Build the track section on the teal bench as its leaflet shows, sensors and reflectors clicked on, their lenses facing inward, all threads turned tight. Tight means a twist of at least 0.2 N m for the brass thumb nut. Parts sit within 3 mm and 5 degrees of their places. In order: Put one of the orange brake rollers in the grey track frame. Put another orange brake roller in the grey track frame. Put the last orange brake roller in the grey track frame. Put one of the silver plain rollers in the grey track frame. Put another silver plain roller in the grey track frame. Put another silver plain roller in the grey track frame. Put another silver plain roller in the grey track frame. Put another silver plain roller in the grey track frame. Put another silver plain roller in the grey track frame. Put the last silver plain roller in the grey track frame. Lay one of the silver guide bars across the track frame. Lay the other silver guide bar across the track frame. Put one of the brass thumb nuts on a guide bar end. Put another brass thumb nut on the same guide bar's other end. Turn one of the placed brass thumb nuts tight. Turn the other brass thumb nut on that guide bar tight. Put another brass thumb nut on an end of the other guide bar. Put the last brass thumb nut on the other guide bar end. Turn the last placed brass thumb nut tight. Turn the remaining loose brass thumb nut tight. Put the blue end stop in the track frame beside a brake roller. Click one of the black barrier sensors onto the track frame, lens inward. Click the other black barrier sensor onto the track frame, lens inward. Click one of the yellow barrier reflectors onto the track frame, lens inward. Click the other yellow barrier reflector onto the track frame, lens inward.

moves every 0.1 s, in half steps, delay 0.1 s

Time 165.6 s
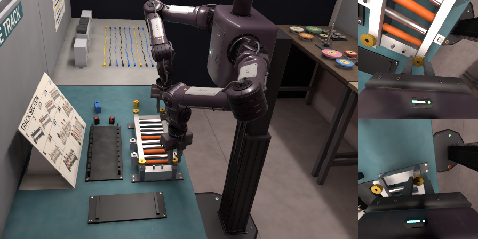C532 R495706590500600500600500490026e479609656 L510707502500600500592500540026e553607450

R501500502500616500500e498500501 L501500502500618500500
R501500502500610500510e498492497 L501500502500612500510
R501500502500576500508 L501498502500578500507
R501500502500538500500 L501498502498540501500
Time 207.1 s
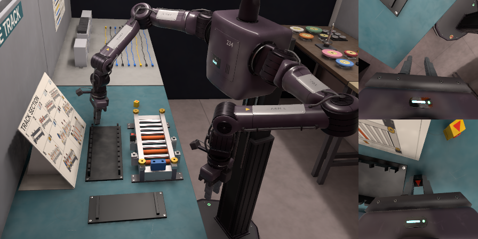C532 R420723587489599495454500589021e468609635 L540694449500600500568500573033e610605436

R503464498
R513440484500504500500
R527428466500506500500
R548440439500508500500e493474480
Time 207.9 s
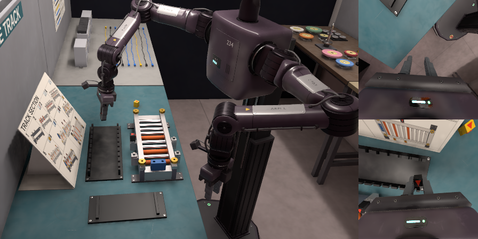C532 R434705565488599495462500593021e466601629 L540694449500600500568500574033e610605436

R569476407500512500500
R569474407499512498500
R569474407499510498500e493494407
R569474407500510500500
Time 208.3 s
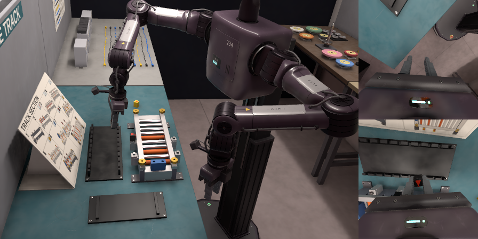C532 R449700544488599496470500595021e463601611 L540694449500600500568501573033e610605436

R569474407500512500500
R569476407500512500500
R566478409500510500500e523482393
R556496426499508498500e526482408
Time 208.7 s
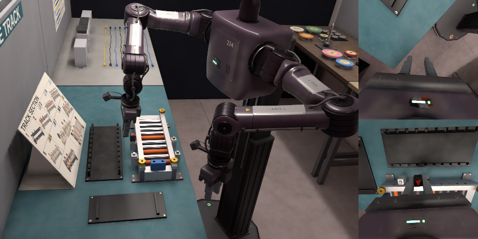C532 R463695525488599498478500597021e464600596 L540694448500600500568500573033e610605436

R541516447497506500500
R522528475
R505526494500502500500
R501516502
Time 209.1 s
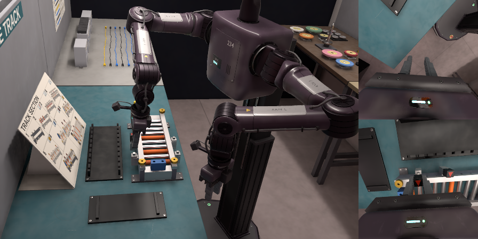C532 R472698512488599498482500598021e469600581 L540694448500600500568500574033e610605436

R502508503
hold
hold
hold
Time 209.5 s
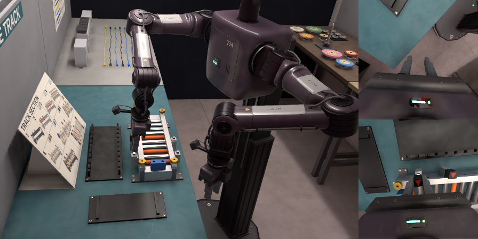C532 R472700512488599498483500599021e469602580 L540694449500600500568500573033e610605436

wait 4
R501498504
hold
hold
hold
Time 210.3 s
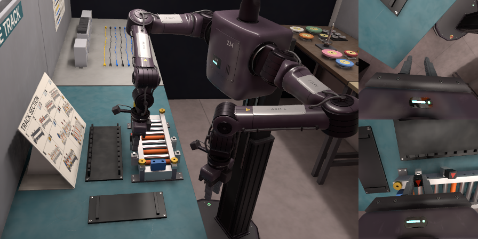C532 R472700512488599498483500599021e469601580 L540694449500600500568500573033e610605436

R498510504
R496520505
R496524505498502501500
R500522503
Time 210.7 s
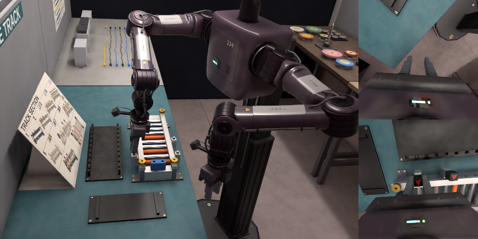C532 R471703513488599498483500599021e469603580 L540694449500600500568500573033e610605436

R501514502
hold
hold
hold
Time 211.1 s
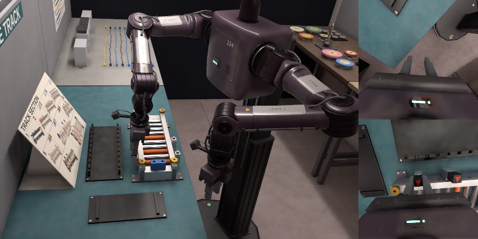C532 R471706512487599498484500599021e469605580 L540694449500600500568500573033e610605436

R501512504
R501522504
R501508504
R501496504
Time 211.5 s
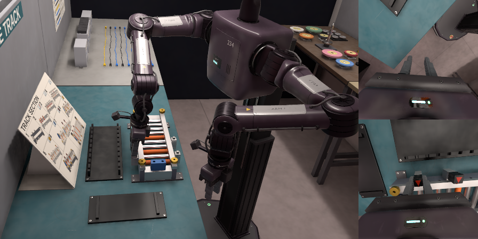C532 R471707512487599498484500599021e469606579 L541694449499600500568501574033e609605436

R501492504
hold
hold
R501492504500500500513
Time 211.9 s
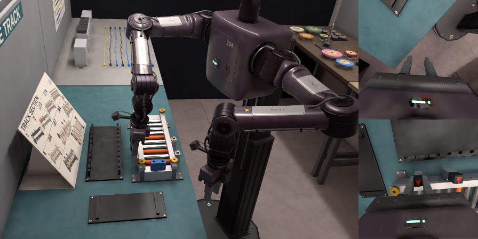C532 R471707512488599498484500599021e469605580 L540694448500600500568500573033e610605436

hold
hold
hold
hold
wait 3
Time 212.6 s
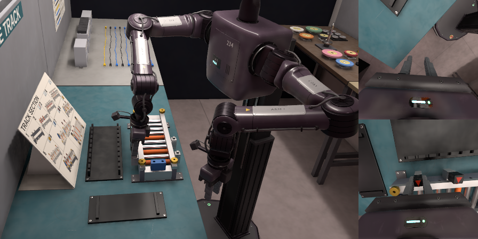C532 R471707512488599498484500599021e469605580 L540694448500600500568500573033e610605436

hold
hold
R501498502
R500484503
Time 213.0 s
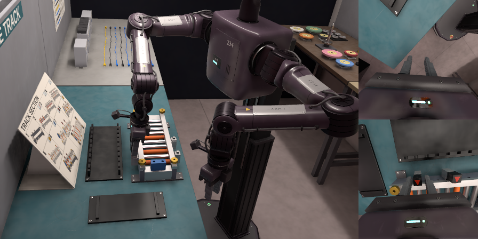C532 R471706513488599498484500599034e469605580 L540694449500600500568500573033e610605436

R498462504
R494434512499506498500e498460511
R481420525499518496508e497440524
R454442552500540493500e489460547
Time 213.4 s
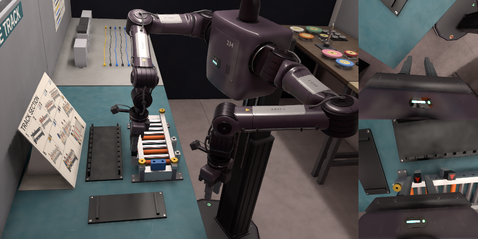C532 R470696514488599498487500599034e468596584 L540694448500600500568500573033e610605436

R429478580501562487500e484480565
R415496592498572484500e484490575
R412496591495572486500e487502578
R416494589494572487500e490510580
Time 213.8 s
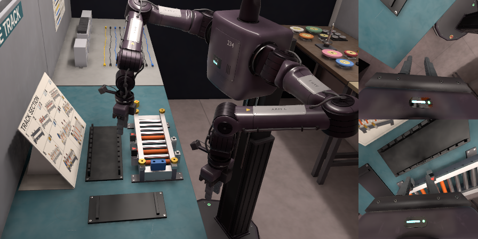C532 R456691528496600501527500596042e465593596 L540694449500600500568500574033e609605436

R417496588494572487500
R416494586492572489500
R413494586489570491500
R413496586488570494500
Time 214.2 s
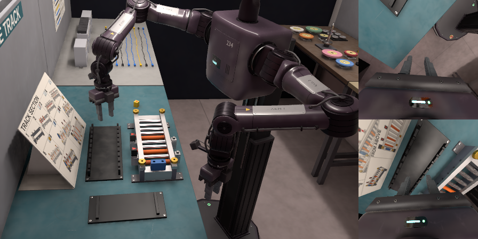C532 R434689549505600493578500562042e464597619 L540694449500600500568501573033e610605436

R412496587488572494500
R411494585487572495500
R411496585486570498500e509512537
R410494583487572502500e510514535
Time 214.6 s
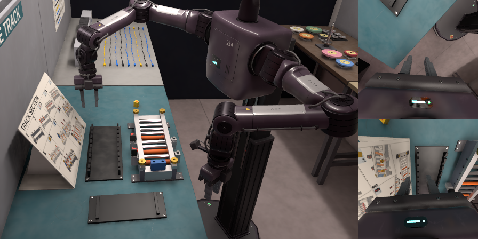C532 R417689565504598482598500519042e466601629 L540694449500600500568501573033e610605436

R408494585485572503500
R409496586486570505500
R414506583489566505500
R442548556491546504500
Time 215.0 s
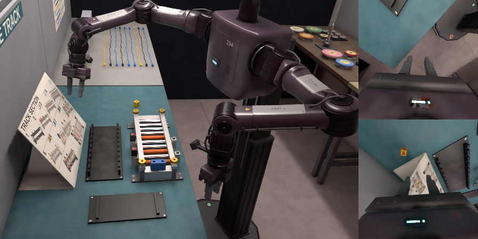C532 R396688584490596473593500464042e468604636 L540694449500600500568501573033e610605436

R472592527495524503500
R492602506
R500588497
R505564497
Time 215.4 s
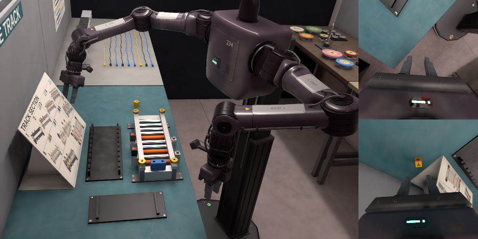C532 R387707593482594472583499444042e468616633 L540694449500600500568501573033e610605436

R506540498
R506518498
R503506500
R503502500
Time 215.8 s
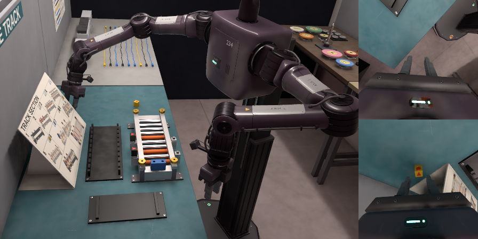C532 R387715592482594472583500444042e467619631 L540694449500600500568501573033e610605436

hold
hold
hold
hold
hold
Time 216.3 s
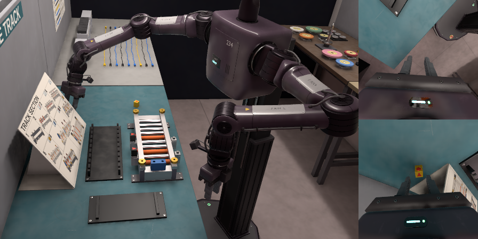C532 R387715592482594472583500444042e467619630 L540694449500600500568501573033e610605436

R506496498
hold
hold
hold
R507522500
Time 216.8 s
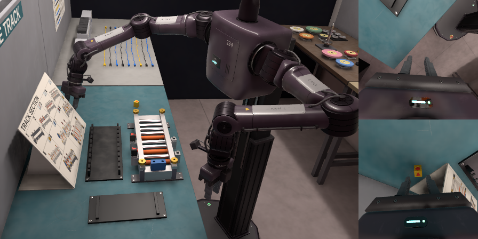C532 R388715592482594472583500444042e468619631 L540694449500600500568501573033e610605436

R509542499502502499460
R507538500502502499460
R503522500501500502460
R503508500
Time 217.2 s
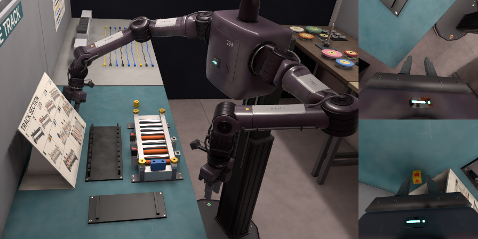C532 R388722592482595473582500443038e467623628 L540694449500600500568500573033e610605436

R504500499500500500469
hold
hold
hold
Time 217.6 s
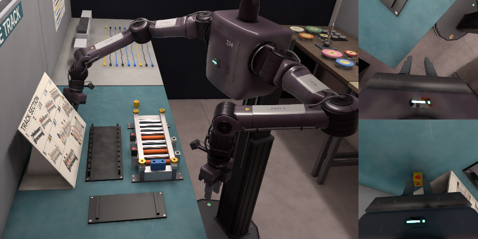C532 R388723591482595474583500444021e467623627 L540694449500600500568500573033e610605436

hold
hold
R504498502
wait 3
R503482500
R503462500
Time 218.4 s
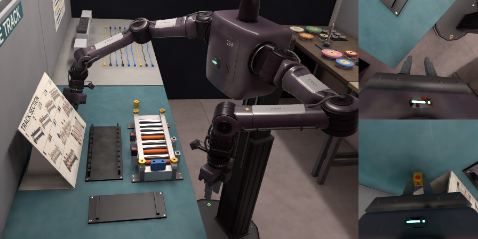C532 R388722591482595474583500444021e467623628 L540694449500600500568500573033e610605436

R508434501e500460524
R519414499
R556426492
R593452486e535486581
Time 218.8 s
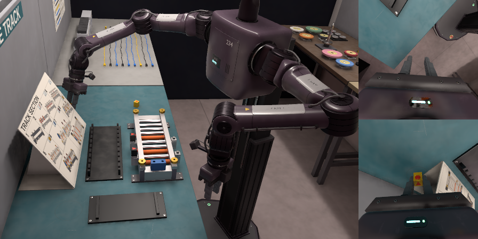C532 R391708591481595474582501443021e468615635 L540694449500600500568500573033e610605436

R612474482500496500500
R619488477499490498500
R620496469499476498500
R619496460499460498500
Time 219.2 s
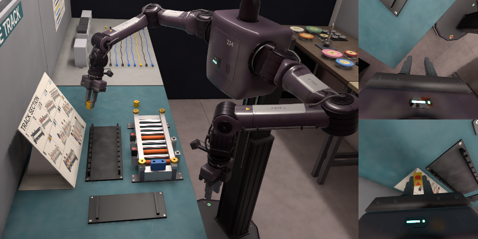C532 R416703586483595473586501448021e478613653 L540694449500600500568501573033e610605436

R619494453499444498500
R617492447499430498500
R616492445500422500500
R616494445500418500500e477496475
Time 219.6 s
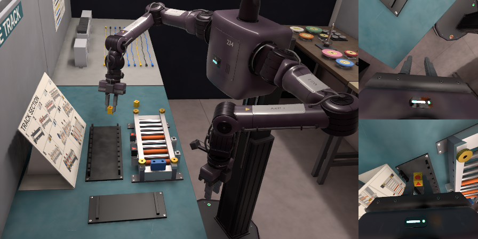C532 R441701576497595468600500491021e482612658 L540694449500600500568500573033e609604436

R614494447500416497500
R614490447500416497500
R615490448500418500500
R614492449500418500500e458494430
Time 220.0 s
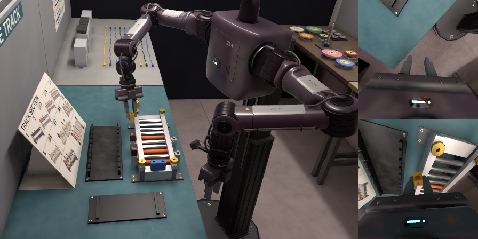C532 R469700562519595474581500559021e475612649 L540694449500600500568501574033e610605436

R612492450499418498500e456490416
R612492450499418498500e456496399
R609492453500418500500e460498384
R606490452500420500500e469496373
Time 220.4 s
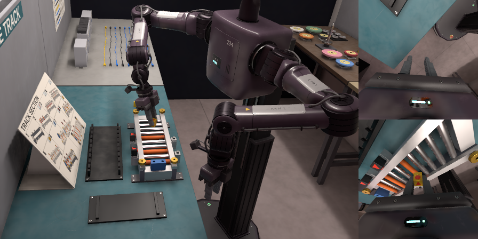C532 R494698551531595491529500596021e466610628 L540694449500600500568500573033e610605436

R592492460500430500500
R574496470500444500500e491492396
R547506484499466498500e496490429
R523514494499482498500
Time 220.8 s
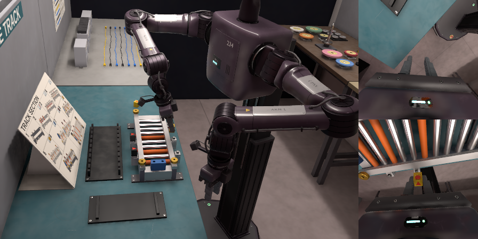C532 R509698544532595504488499599021e463609609 L540695448500600500568500574033e610605436

R509512499
R502508503
hold
hold
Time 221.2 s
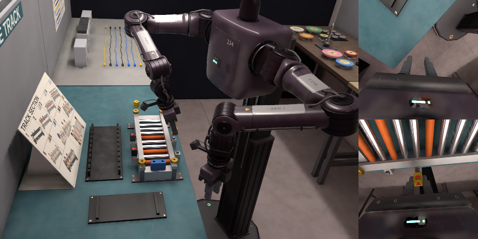C532 R511700543532594505484500599021e463609604 L540694449500600500568500573033e609604436

hold
hold
hold
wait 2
R501500504
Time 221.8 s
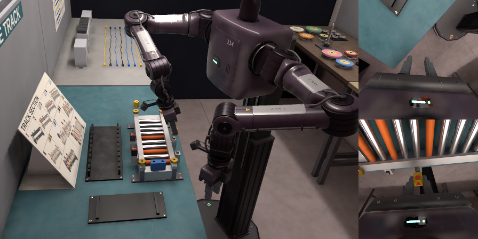C532 R511700543532594505484500599021e463609604 L540694449500600500568500574033e609604436

R499500506
hold
R500500503
hold
hold
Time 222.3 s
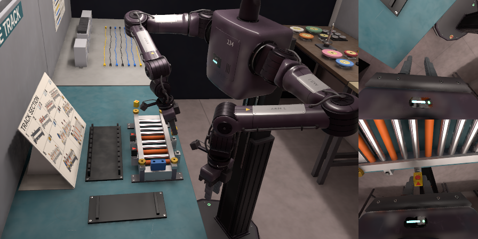C532 R510700543532594505484500599021e463609604 L540694449500600500568500573033e609604436

R502508503
R503516505
R503522505
R501524504
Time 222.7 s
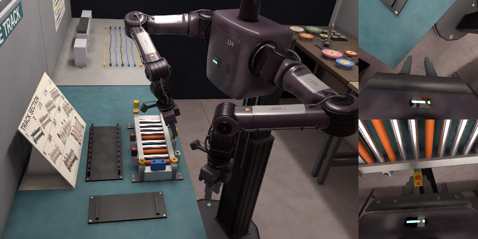C532 R511703543533594506484500599021e463611604 L540694449500600500568500573033e609604436

R500516503
hold
R501498504500500503500
R501498504
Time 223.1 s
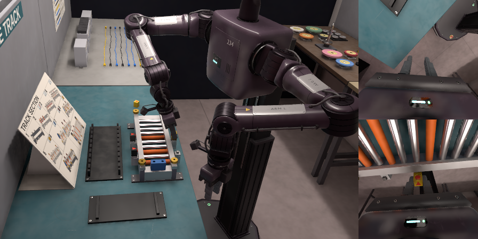C532 R511706543532595505484500599021e463612604 L540694448500600500568500574033e609604436

hold
R501502504
R500514503
R500522503
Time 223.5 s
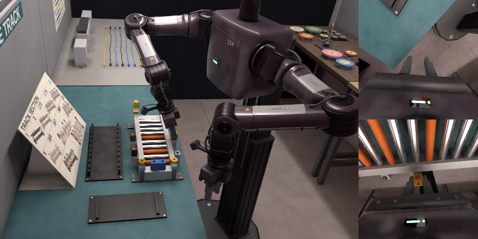C532 R511706543532595505484501599021e463612604 L540694449500600500568500573033e609604436

R501508504
R501496504
R501492504
hold
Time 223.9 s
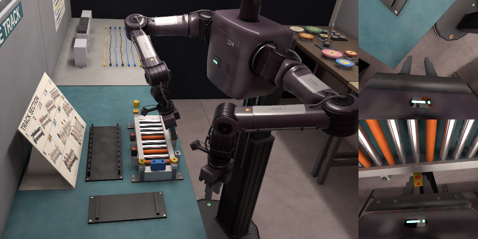C532 R511706543532595505484500599021e464613604 L540695448500600500568500573033e609604436

hold
hold
R501492504500500500513
hold
hold
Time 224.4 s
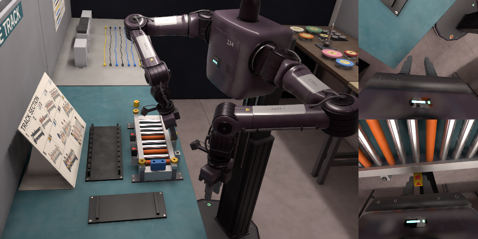C532 R511706543532595505484500599021e464613604 L540694448500600500568500573033e610604436

hold
R500494503
hold
R500498500
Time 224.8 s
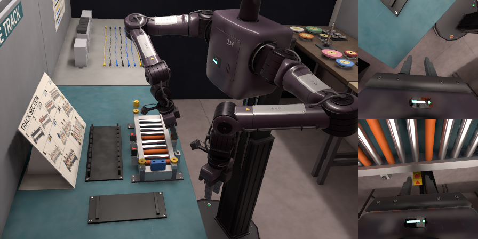C532 R511706544532595505484500599034e463612604 L540694449500600500568501573033e609604436

R501484502
R499466508500502500500
R483450534500506503500
R469448564499510506508
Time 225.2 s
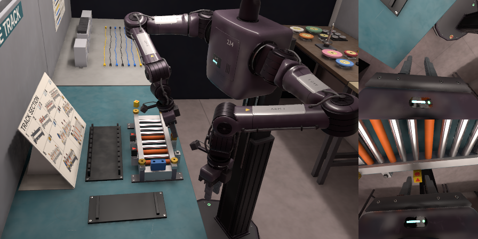C532 R510701545532595505485500599034e463609609 L540694448500600500568500573033e609604436

R453472589500516510500
R443502606501520512500e520484623
R440516613500520510500e537492628 Le497502500
R441516610501518512500e547500626
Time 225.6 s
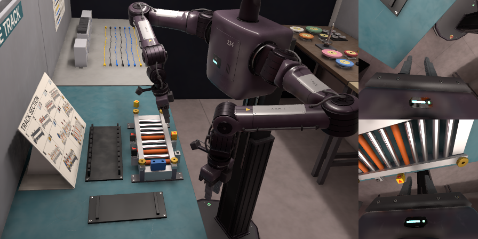C532 R500696562525597501496500600034e466605629 L540694449500600500568501573033e610605436

R440516613501520512500e564502619
R442518612501520512500
R440516613502520513500
R440518613504520512500
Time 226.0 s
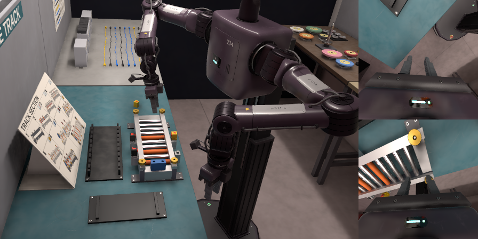C532 R487700586517598497511501599042e480606656 L540694449500600500568501573033e609604436

R439516611504520512500
R439516611504520512500
R439516611504520512500
R442518609504520512500e564508531
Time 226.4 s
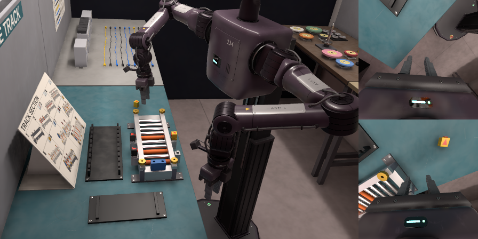C532 R472704614507600498528500596042e503608675 L540694449500600500568501573033e609604436

R452530592505516511500e542510517
R462540568503512508500
R478538538502506506500
R495534513502502503500
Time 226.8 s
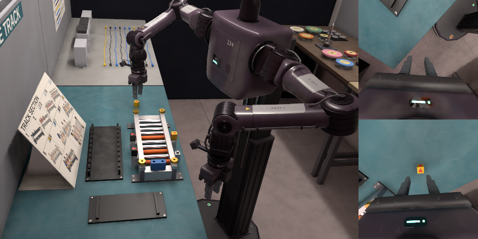C532 R462712632501600499539500592042e509609678 L540694449500600500568501574033e609605436

R500520500
R502508499
hold
hold
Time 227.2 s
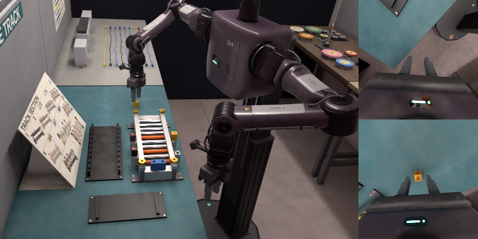C532 R461716633500600500539500592042e508609677 L540694449500600500568500573033e609605436

hold
hold
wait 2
R503498498
hold
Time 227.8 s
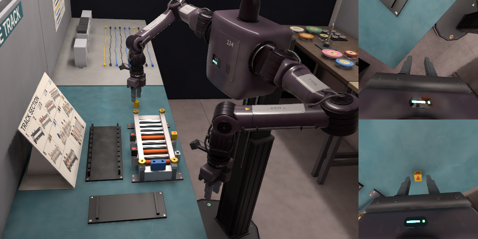C532 R461716633500600500539500592042e508609677 L540694449500600500568500573033e609605436

R503498498
hold
hold
R503524500499502498500
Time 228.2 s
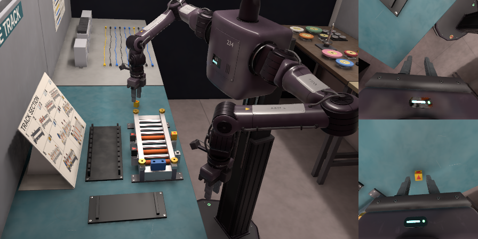C532 R461715632500600500539500592042e507609677 L540694449500600500568501573033e609605436

R506544501499502498460
R506540501500502500460
R503522500500500500460
R503508500500500500465
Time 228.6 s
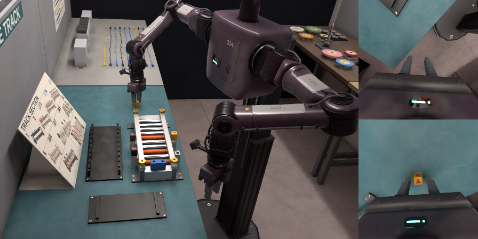C532 R462722632501600500540500592035e504609675 L540694449500600500568500573033e609605436

R503502500
hold
hold
hold
